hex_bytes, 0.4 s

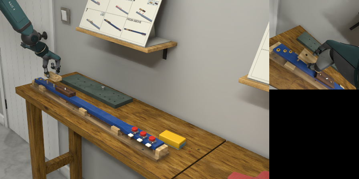R -374 568 1473, -2 100 3, 71 0 70, 19, tips 15 24 124, 16 71 126, 7 44 63. Base. Camera 1547, 2 39 92, 100 -5 0

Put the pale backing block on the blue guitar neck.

8317F88788027FE7E5F4D800800800800800800800800800800800800
